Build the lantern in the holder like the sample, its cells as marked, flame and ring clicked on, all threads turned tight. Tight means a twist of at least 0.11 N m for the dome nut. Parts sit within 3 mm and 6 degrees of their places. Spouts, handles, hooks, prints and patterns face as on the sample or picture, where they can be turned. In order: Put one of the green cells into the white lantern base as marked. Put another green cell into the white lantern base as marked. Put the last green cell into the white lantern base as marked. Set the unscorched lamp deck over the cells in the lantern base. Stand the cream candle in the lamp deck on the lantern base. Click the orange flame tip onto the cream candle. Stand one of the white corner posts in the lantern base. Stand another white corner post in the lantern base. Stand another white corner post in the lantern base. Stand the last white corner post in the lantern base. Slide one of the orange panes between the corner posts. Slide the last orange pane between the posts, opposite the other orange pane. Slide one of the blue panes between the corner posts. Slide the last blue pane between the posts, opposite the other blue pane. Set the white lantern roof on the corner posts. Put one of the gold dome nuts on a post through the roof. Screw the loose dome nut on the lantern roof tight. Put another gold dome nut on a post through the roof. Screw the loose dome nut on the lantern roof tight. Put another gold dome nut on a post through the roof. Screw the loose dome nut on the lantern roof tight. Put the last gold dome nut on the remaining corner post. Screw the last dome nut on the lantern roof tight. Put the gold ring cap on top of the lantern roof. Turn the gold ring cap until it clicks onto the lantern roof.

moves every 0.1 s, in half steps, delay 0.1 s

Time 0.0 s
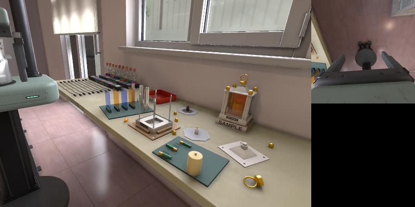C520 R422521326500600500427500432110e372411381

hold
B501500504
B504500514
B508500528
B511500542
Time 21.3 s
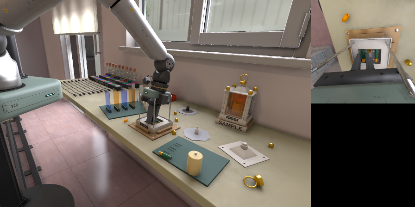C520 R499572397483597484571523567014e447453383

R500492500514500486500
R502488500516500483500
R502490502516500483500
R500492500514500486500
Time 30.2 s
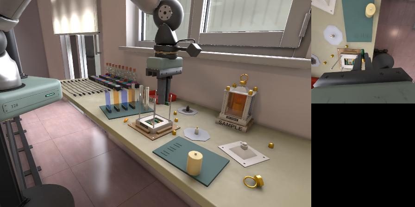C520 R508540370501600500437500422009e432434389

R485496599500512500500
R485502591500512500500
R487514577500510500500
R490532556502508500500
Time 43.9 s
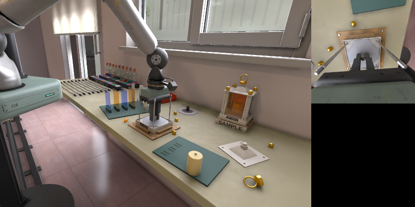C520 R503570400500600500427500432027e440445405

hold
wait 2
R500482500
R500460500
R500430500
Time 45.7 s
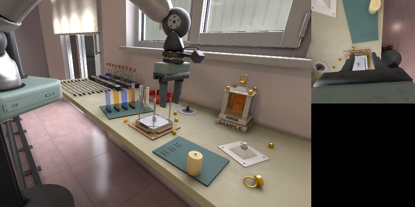C520 R516546369500600500427500432051e441444387

R541532407
R538532405
R537532410
R531538425
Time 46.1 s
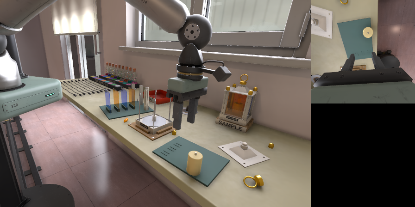C520 R525553348500600500427500432051e448458374

R524540446
R514524472
R505508491
hold
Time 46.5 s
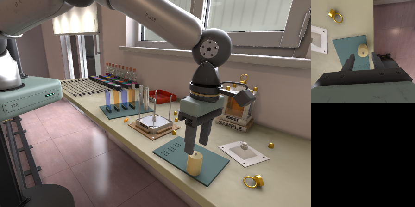C520 R529559338500600500427500432051e451467369

hold
R500514502
R500530502
R500538500
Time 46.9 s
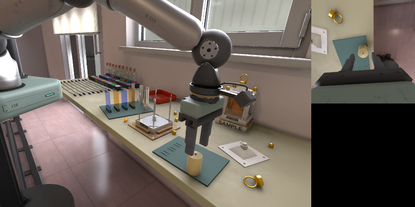C520 R529560338500600500427500432051e451467369

R500534500
R500526500
R500518500
hold
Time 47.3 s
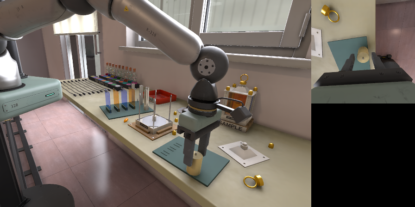C520 R529568338500600500427500432051e453471369

hold
R500500500500500500497
hold
R500500500500500500497
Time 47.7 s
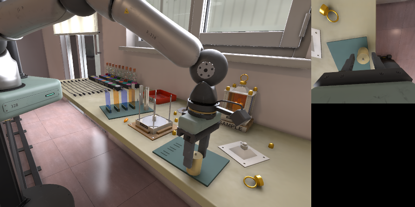C520 R529569338500600500427500432048e453472369

hold
R500500500500500500497
hold
R500500500500500500497
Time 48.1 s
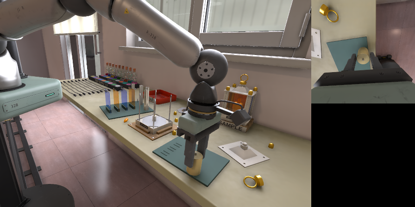C520 R529569338500600500427500432042e453472369

hold
R500500500500500500497
hold
R500500500500500500497
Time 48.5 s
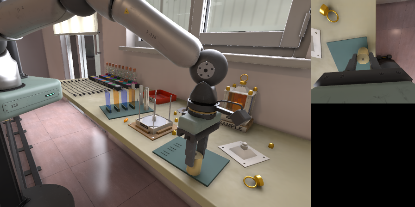C520 R529569338500600500427500432036e453472369

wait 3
R500482500
R498460502
R496434511
R490424526
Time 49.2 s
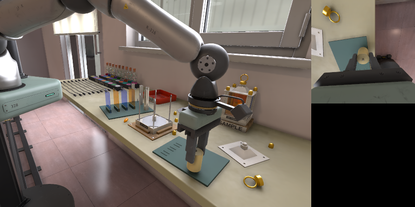C520 R529563339500600500427500432036e451466370

R479430552
R469446573
R464454584
R464456586
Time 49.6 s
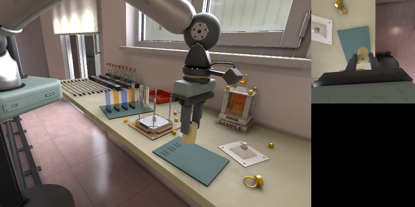C520 R525550349501600500427500432036e446454377

R464456586
R462456587e462446556
R462456587
R463458589
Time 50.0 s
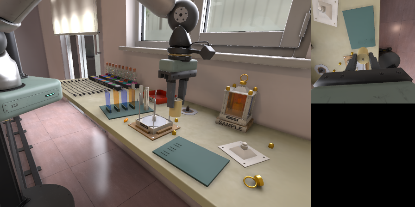C520 R516540368501600500427500432036e438440388

R462458587
R464458586
R468466582
R471480573
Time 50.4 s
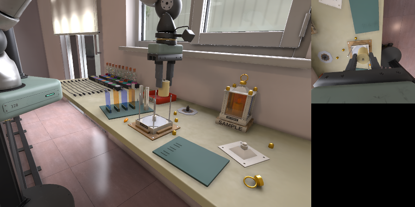C520 R507530390501600500427500432036e426429400

R478506554
R485534535
R492560517
R497576507
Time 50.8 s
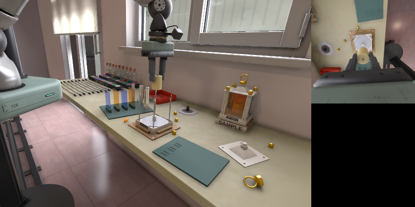C520 R503533400500600500427500432036e425429404

R500580500
R500576498
R500556500
R500534500
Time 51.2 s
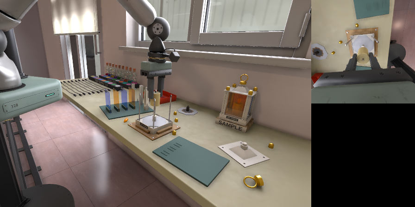C520 R502550400500600500427500432036e432435404

R500514500
hold
hold
R500504500
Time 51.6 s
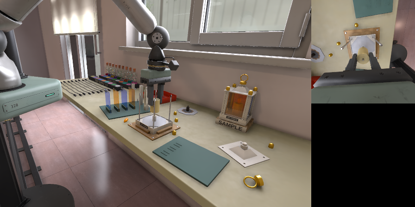C520 R502553400500600500427500432036e433436404

R500508500
R502516500
R502522500
R500522500
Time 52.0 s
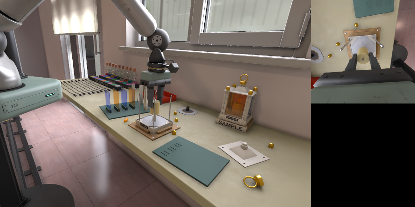C520 R503556400500600500427500432036e434437404

R500518500
R500514500
R500510500
hold
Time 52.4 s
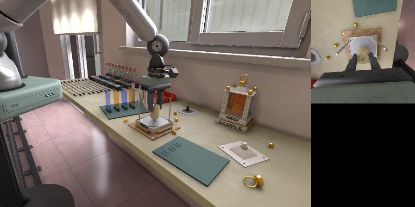C520 R503559400500600500427500432036e436439405

hold
hold
R500504500
R500508500
R500514500
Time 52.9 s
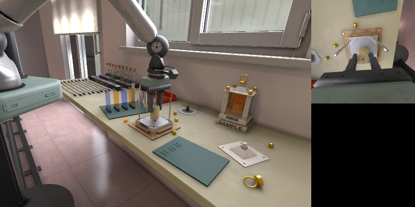C520 R503560400500600500427500432036e436440405

R500516500
R500514500
R500508500
R500504500
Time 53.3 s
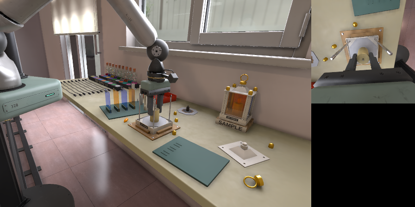C520 R503563400500600500427500432036e437442405

hold
hold
R500502500498500500513
hold
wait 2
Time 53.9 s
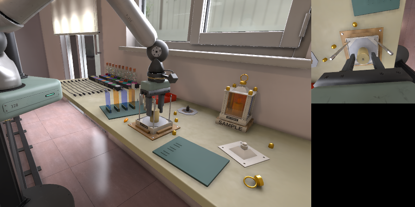C520 R503564400500600499427499432049e438442405

hold
hold
R500482500
R500460500
R500430500
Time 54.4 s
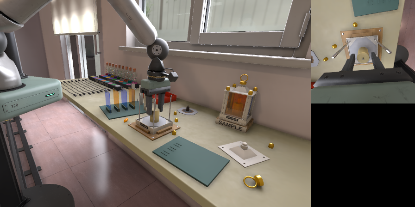C520 R503559400500600499427500432049e436440405

R498410500502502500500
R494410503506506499500
R488426504512512498497
R479450507522522497500
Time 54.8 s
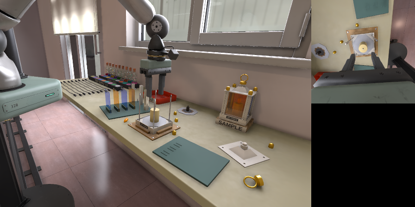C520 R502543401501600502425502434048e429432404

R469472511529530494497
R464490514536536495500
R460500516542540498497
R460504514545542501500
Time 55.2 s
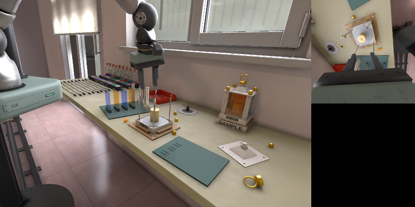C520 R494538404509595529410520461040e419423393

R458504514547542503497
R458504514548540507500
R457502512548536509497
R458502514550534513500
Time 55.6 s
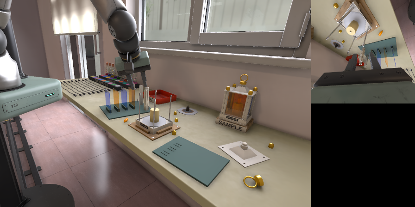C520 R484538407518581556403523498034e416421381

R459504512549532515497
R465512511545526514500
R469522511538522512497e529528463
R475536506530516512500
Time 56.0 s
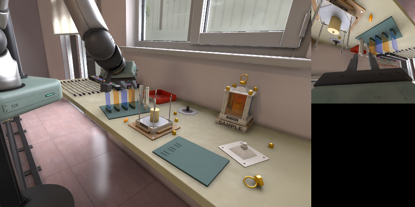C520 R476541410525561576404509525028e420425371

R481550505524510511500
R488566502515506506500
R494576501507504503500
R498580500
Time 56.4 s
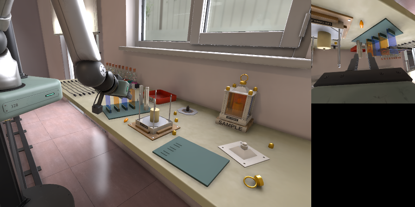C520 R473553410527552581405501531028e428434365

R500576500
R500558500
R500536500
R498516500
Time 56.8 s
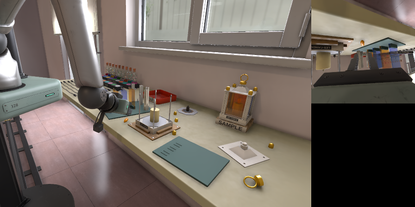C520 R473567410526552581405500531028e437447360

hold
hold
hold
R500518500
R500536500
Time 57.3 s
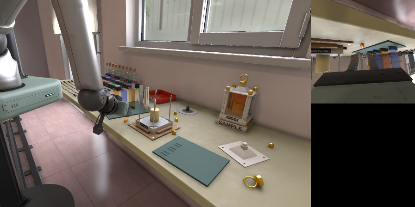C520 R473568410527552581405500531028e439450359

R500536500
R500526500
R500514500
hold
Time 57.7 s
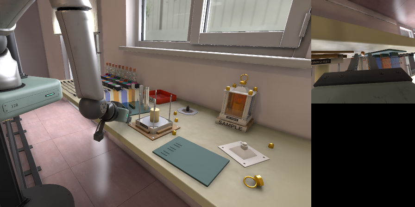C520 R473575410526552581405500531028e442455358

hold
R500500500500500500472
hold
hold
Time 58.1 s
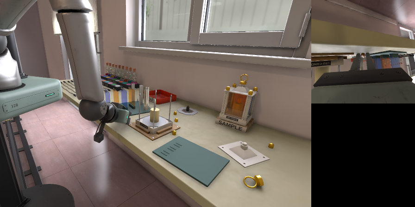C520 R473576410527552581405500531012e442456358

hold
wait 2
R500482500
R500460500
R500428500
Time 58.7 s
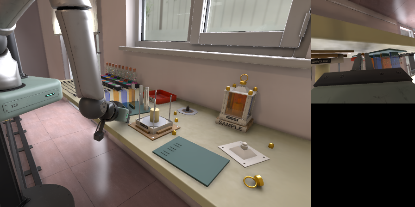C520 R473573410527552581405500531011e441454358

R500406500
R500396500
R502400500498498498500
R504410499491498495500
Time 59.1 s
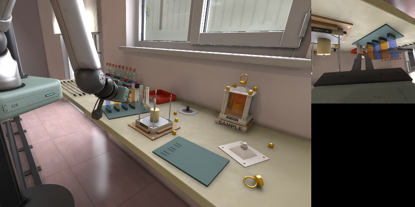C520 R473550410527553580405501531011e427433365

R510426499485498492500
R516444498476494487500
R520458497469492484500
R523476494461492482500
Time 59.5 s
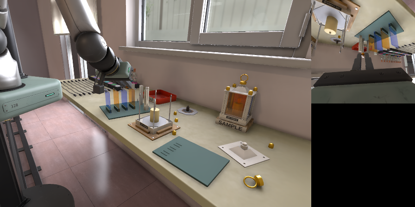C520 R476537410529562573404512527011e417423371

R527490492452488479500
R531500491448486479500
R531504491444484480500
R531504489443482482500
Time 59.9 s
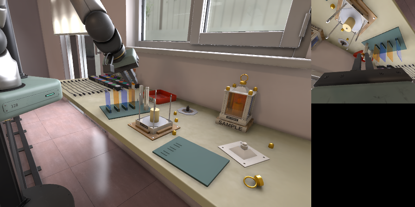C520 R483536408534582546407536506011e407416383

R533504489441482485500
R533504489441482487500
R531502489444480488500
R529502490446480492500e501510591
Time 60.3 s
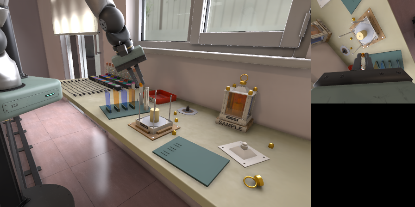C520 R489536406539591517412542478011e406415392

R529502490446482494500e503518599
R527500488447484498500e502526611
R528500488445482500500e501538627
R528500488441482501500e500554635
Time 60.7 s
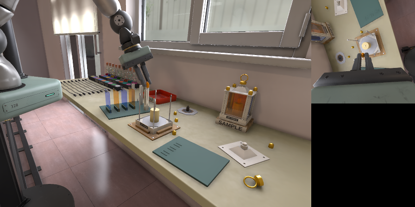C520 R496536403542589484420528448011e407421420

R528500488440484503500
R525510488448486504500
R519530489460490504500
R511550492474494502500
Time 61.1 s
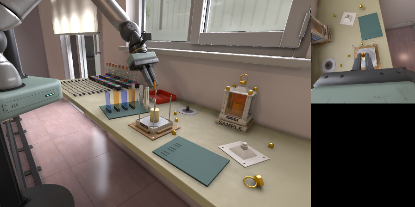C520 R501537402544580459426506433011e407431440

R504568497488498502500
R499566496496500501500
R499548496
R498526500
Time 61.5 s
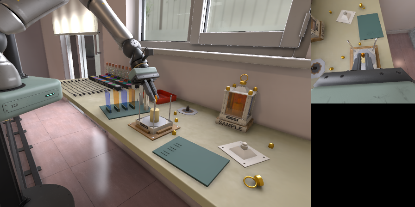C520 R502550401544576452427500432011e412445451

R498510500
R500502500
hold
R500500500
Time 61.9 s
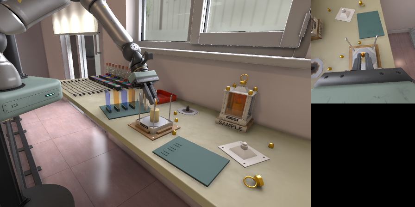C520 R502553401544576453427500432011e413448452

R500502500
R500506500
R500510500
R500510500
R502512498
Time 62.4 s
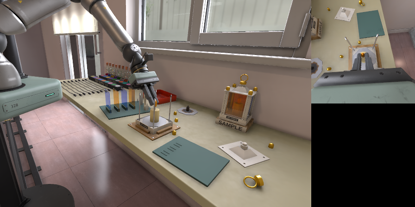C520 R502554401544576453427500432011e414449453

R502512498
R500514500
R500516500502500502500
R500522500
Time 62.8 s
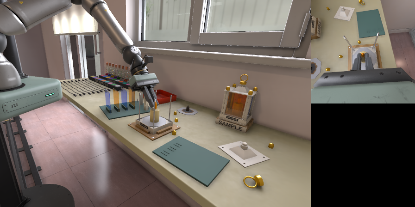C520 R503556401545576452427500432011e415450453

R500528500503500504500
R502528500
R500526500505498505500
hold
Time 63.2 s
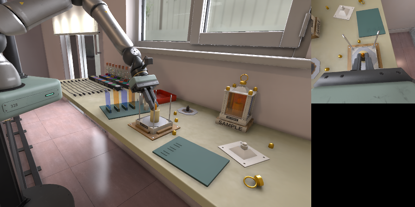C520 R503557401544576452427500432011e415451454

hold
R500520500
R500514500503500504500
R500506500500500502500
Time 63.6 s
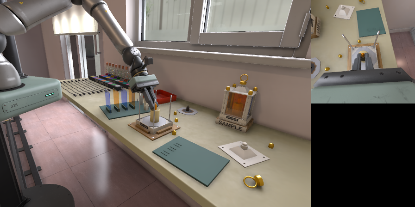C520 R503557401544576453427500432011e416450453

R500500500500500500500
R500494500500500500500
R500488500
R500484500
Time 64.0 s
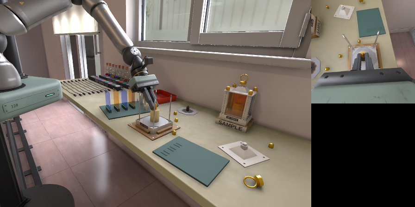C520 R503556401544576453427500432011e415450453

R500486500
hold
R500498500
hold
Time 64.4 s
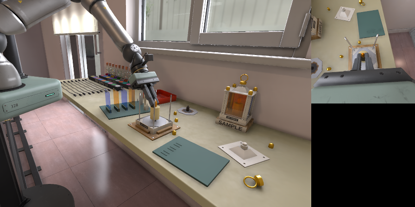C520 R503554401544576453427500432011e414448452

hold
R500506500
R500512500
R500514500
R500512500
